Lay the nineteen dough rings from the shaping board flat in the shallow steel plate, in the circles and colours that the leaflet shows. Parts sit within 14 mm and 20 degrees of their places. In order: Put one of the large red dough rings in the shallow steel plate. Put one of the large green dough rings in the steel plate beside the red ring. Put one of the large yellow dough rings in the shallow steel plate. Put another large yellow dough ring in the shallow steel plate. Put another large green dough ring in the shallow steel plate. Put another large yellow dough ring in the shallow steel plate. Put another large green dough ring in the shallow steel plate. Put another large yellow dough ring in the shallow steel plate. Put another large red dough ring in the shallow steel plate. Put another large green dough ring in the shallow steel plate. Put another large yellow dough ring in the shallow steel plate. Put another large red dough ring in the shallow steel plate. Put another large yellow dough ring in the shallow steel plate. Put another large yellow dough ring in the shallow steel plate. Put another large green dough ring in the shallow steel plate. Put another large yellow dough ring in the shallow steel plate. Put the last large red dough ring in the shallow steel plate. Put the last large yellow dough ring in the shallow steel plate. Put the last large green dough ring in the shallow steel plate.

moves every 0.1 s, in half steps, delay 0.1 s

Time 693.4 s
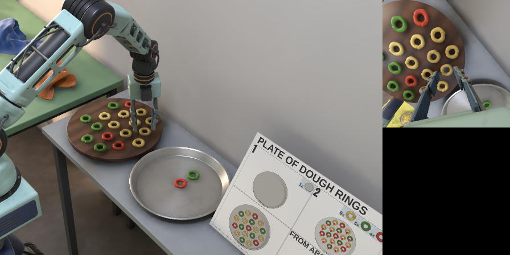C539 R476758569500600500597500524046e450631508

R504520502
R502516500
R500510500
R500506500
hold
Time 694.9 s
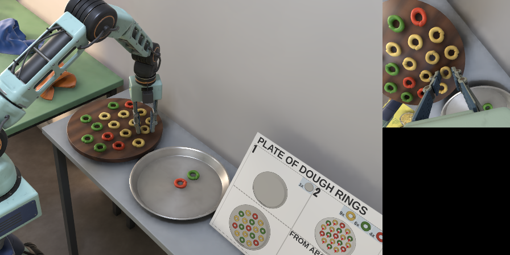C539 R478758569500600500597500524033e451631507

R542466444500496500500
R556482426500494500500
R562494420500494500500
R562498420498494500500
R564500418498494500500
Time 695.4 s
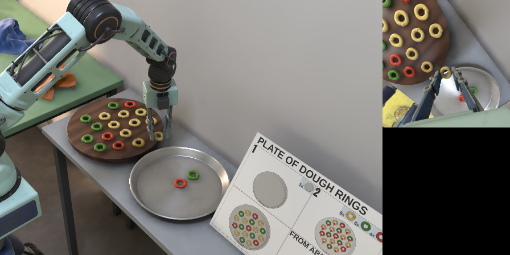C539 R491753552500600500596500528033e455626496

R564500418500494500500
R564500418500494500500
R562500418498494500500e528508444
R562504420498494500500e528512444
R562510420500494500500e526514450
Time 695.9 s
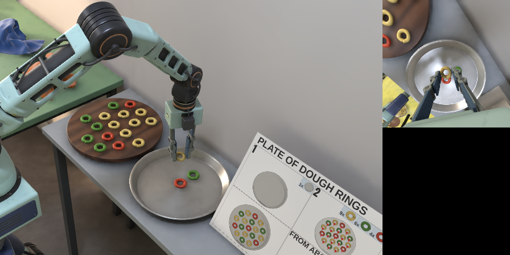C539 R509753530500600500594500534033e463626482

R554520430500494500500
R542530444500494500500
R528532466500494500500
R514530482
R504518494498498498500
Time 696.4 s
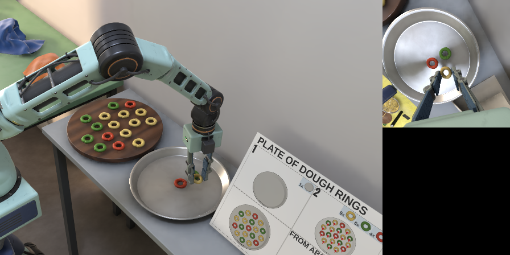C539 R521761515499600500592501539033e471633472

hold
hold
hold
R500516500
R500532500
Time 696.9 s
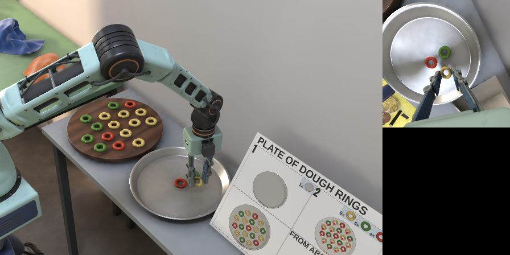C539 R521763514500600500592500540033e471634472

R502532500502500500500
R500522500
R500512500500500500500
R500508500500500500510
R500502500500500500500
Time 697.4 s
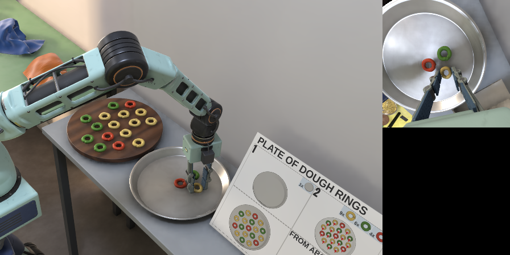C539 R521768515500600500592500540035e473638473

hold
hold
hold
R500490500
R500476500
R494456504
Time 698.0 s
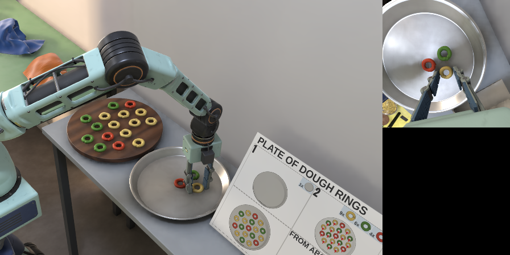C539 R521767515500600500592500540043e472636473

R486444514500500500504
R464444536
R440454558
R426474570
R422490574
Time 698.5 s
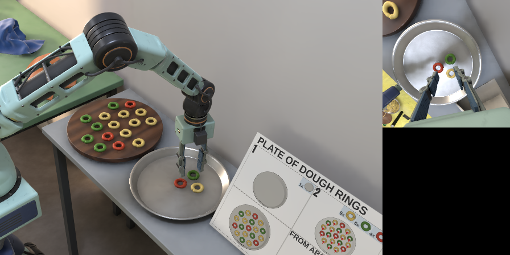C539 R511754524501600500592499540047e463625477

R422498574
R422500574
R422500576
R422500576
R420500574
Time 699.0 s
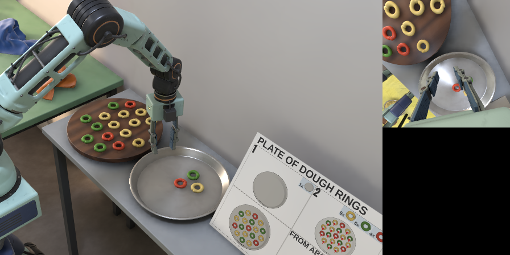C539 R491753542500600500592500540047e457623488

R422500574
R420500576
R422500574
R422500574
R422500574
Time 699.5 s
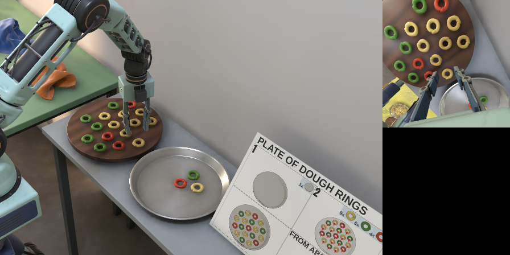C539 R467753564500600500592500540047e445623505

R422502574
R424502572
R432506566
R444512554
R460516538
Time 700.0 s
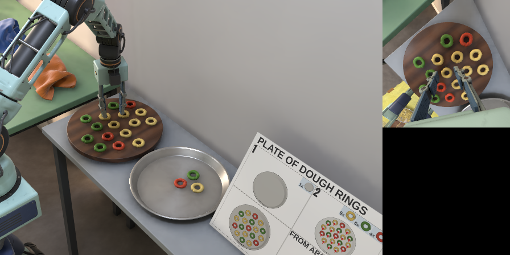C539 R447754582500600500592500540047e437627516

R476518524
hold
R498504502
hold
hold
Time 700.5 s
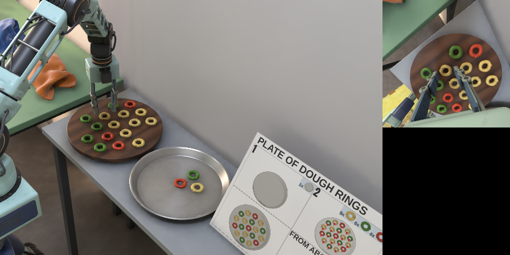C539 R441757587500600500592500540047e435631520

R500510498
R498522496
R498524498500500498500
R500520500
R500514500
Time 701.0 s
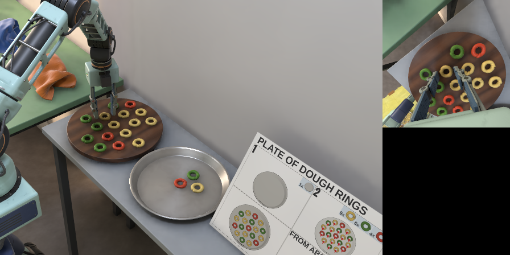C539 R441761587500600500592500540047e434633522

hold
R500502500
R500500500500500500484
hold
hold
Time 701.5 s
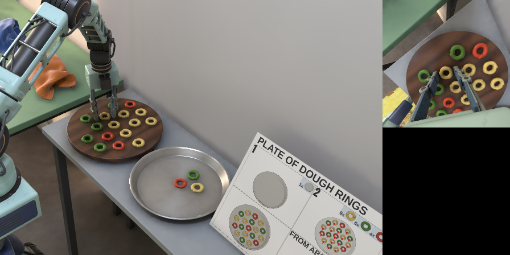C539 R441763587500600500592500540047e435633522

hold
R500498500
R500490500
R502478498
R514466486
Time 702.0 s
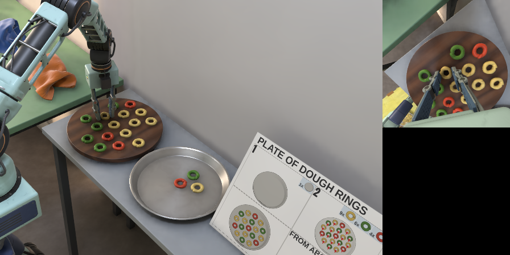C539 R441761587500600500592500540034e434632521

R530460472500498500500
R552468454
R570482438500498502500e542478448
R578494430500496502500e548486446
R580498428
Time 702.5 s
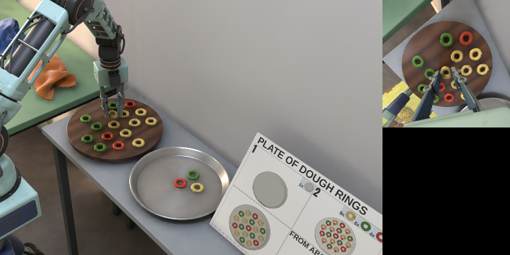C539 R454754576500600501591500541033e442625509

R578502428498498500500
R580502428498498500500
R580500428500496500500
R580500428
R580500430498498500500
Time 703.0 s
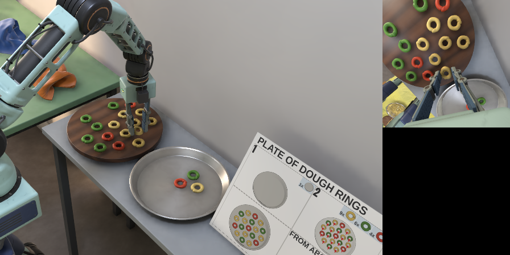C539 R476754556500600501590500544033e452623496

R578502430498498500500
R578504430500496500500
R578508430
R568518440498498498500
R554528452498498498500
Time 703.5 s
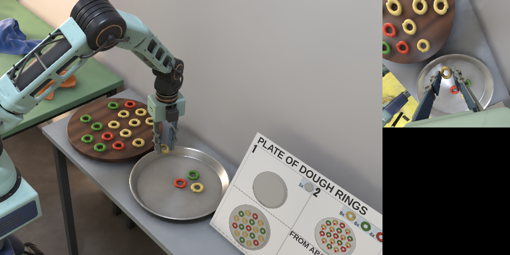C539 R498755537500600501589500546033e462626484

R534530470500498500500
R518528484500498500500
R506518496
hold
hold
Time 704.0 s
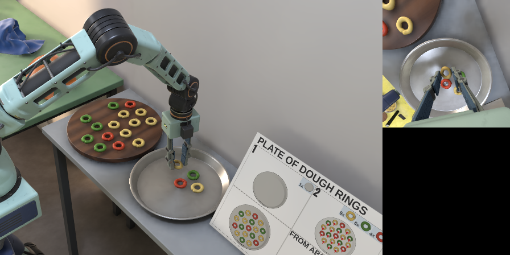C539 R505762532500600500588500548033e465630482

hold
R498516500
R498530500
R500530500
R500522500
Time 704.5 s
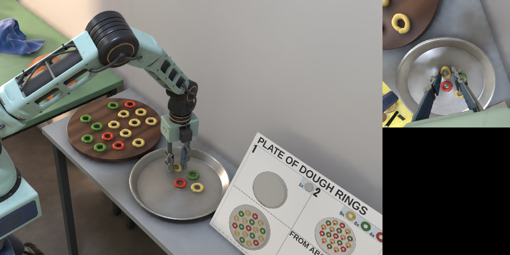C539 R505766532500600500588500548033e467633484

R500514500
R500506500500500500510
hold
hold
hold
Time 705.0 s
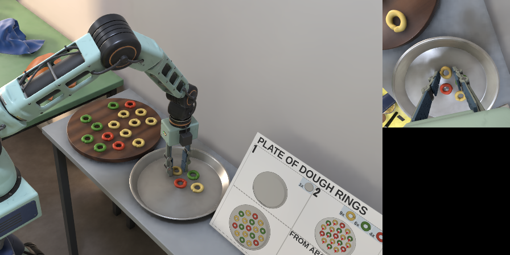C539 R505768532500600500588500548043e467634484

hold
R500490500
R498476502
R492458504500502500500
R484444510500504500504
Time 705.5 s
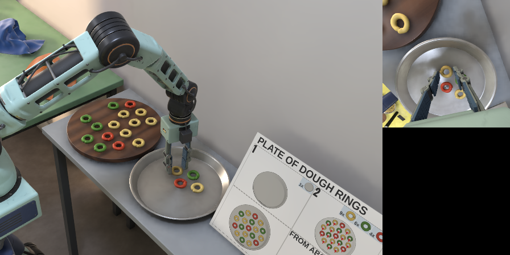C539 R504763532500600500588500547043e465631483

R458444528500508500500
R430458546500510500500
R418478556500510500500
R414492558500510500500
R412498558500510500500
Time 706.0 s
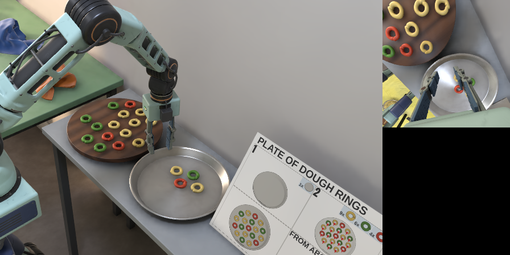C539 R488754542501600500591499540047e456622488

R414498558500510500500
R414500558500510502500
R412500560500508502500
R412500558500508500500
R412500558502510500500
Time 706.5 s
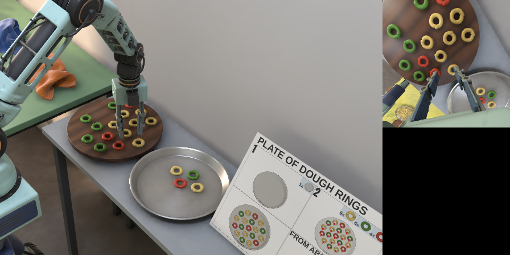C539 R461754559501600500595500531047e442619503

R414500558502510500500e466504538
R414500558500510500500e466508540
R414502558500510502500e460510542
R414504558500510502500e456510542
R422506554500510500500e460514540
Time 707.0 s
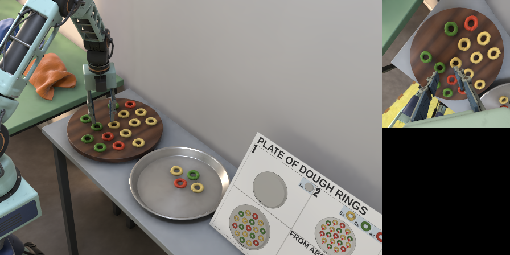C539 R439754573500600500597500522047e434620511

R436510544500508500500e466514534
R454514530502508500500e476514526
R474518518502506500500
R488512508
hold
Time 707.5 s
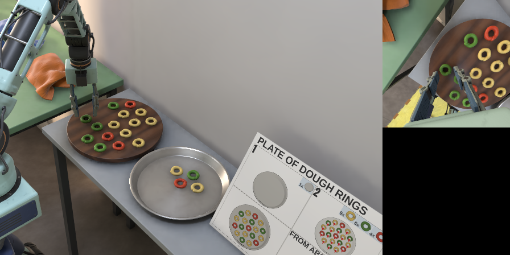C539 R426757582500600500599500516047e425624520

hold
hold
hold
hold
R502510500
R502522498
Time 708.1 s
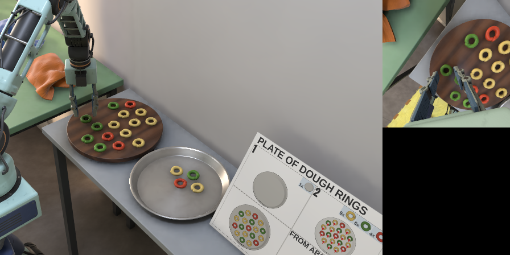C539 R426758582500600500599500516047e425625521

R500524498
R500520500
R500512500
R500506500
R500502500
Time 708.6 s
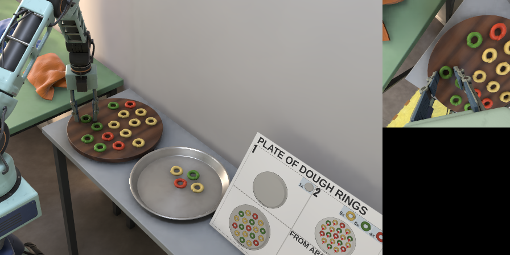C539 R426762582500600500599500516047e425627523

R500500500500500500484
hold
R500500500
hold
hold
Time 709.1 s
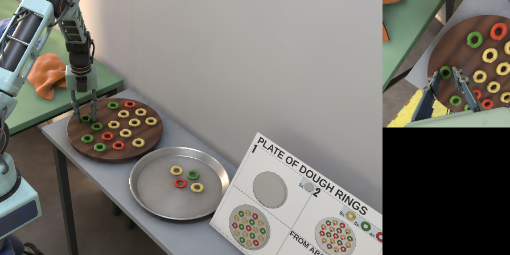C539 R426763582500600500599500516038e425628523

hold
R500498500
R500490500
R502478498
R514466486500504500500
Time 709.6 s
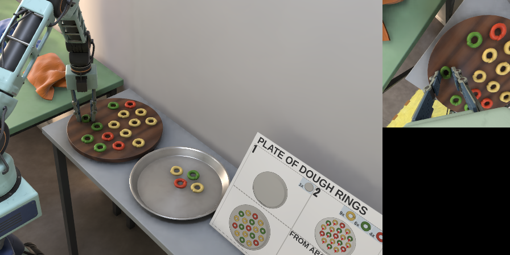C539 R426762582500600500599500516033e425627522

R530462472500510500500
R550470454500514502500
R566484438500518502500
R574494430500518500500
R574498430498518500500
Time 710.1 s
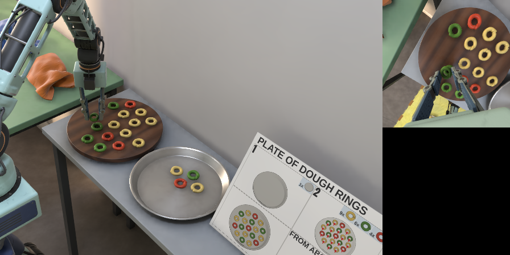C539 R436754572500600501600500506033e430619513

R574500430498518500500
R576500430500518500500
R572500432500518500500
R572500432498518500500
R574500432498520500500
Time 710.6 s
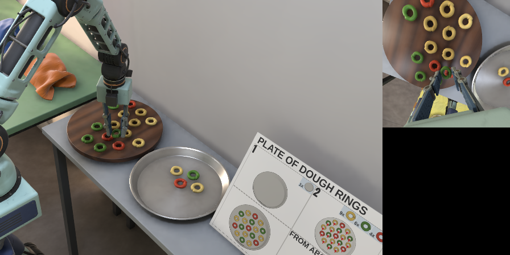C539 R459754552500600501599500487033e440615500

R574500430498520500500
R574500430500518498500
R574502430500518498500
R572500432500518500500
R572500432498518500500
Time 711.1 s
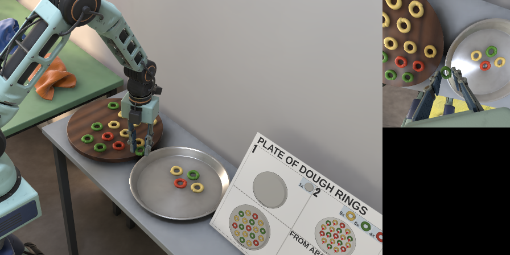C539 R480754533500600500595500469033e448615489

R574500430498518500500
R574502432500518500500
R574504432500518498500
R572508432500518498500
R562518440500518500500
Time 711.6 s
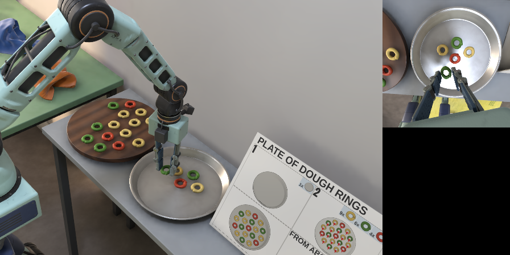C539 R499754516500600500589500454033e455617481

R552528450500518500500
R532532470500516498500
R516528486500512498500
R506516496
hold
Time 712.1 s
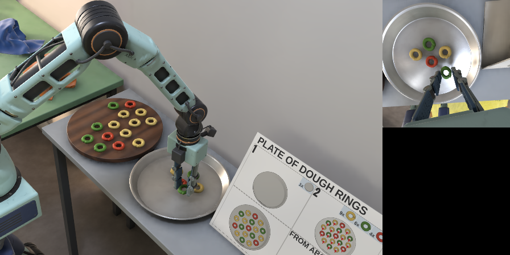C539 R511762505500600500581500441033e463624477

hold
hold
R502514500
R502528500
R502530500
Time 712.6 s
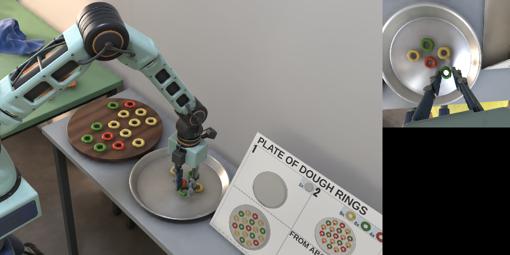C539 R511764505500600500581500441033e464626478

R500522500
R500512500
R500506500500500500510
hold
hold
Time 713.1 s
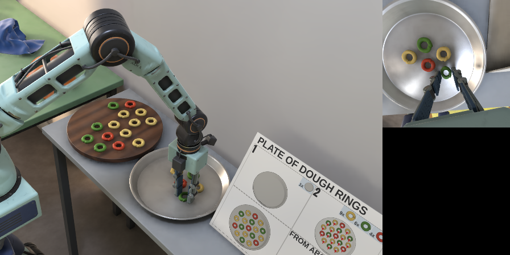C539 R512768505500600500581500441039e465628478

hold
hold
R498490500
R498476502500502500500
R494458506500510500500
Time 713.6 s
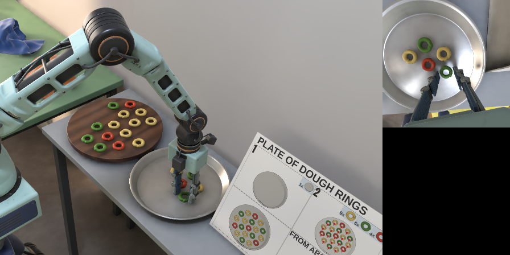C539 R511766505500600500580500441043e464626478

R488444516500518500504
R474446538500526500500
R456460558500532502500
R448480568498534500500
R446490574498534500500
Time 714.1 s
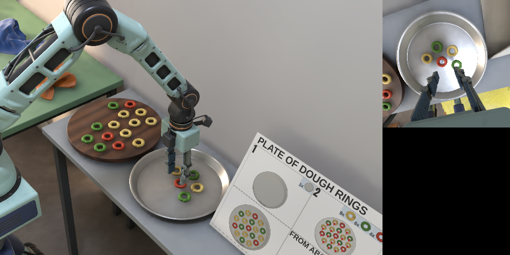C539 R502754517500600500563500422047e454618485

R444498574500534500500
R446500574500534500500
R444500574500534500500
R444500574500536500500
R446500574502536500500
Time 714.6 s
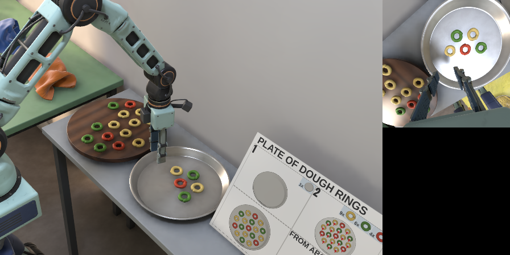C539 R486754537500600500534500406047e443617499

R446504574502534500500
R448508570500534500500
R454512560500534500500
R466518542500528500500
R482518526500522500500
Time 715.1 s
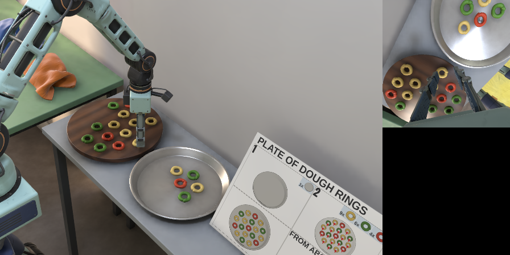C539 R473757554500600500503500400047e434620511

R492512512502512500500
hold
hold
R502500500500500500500
hold
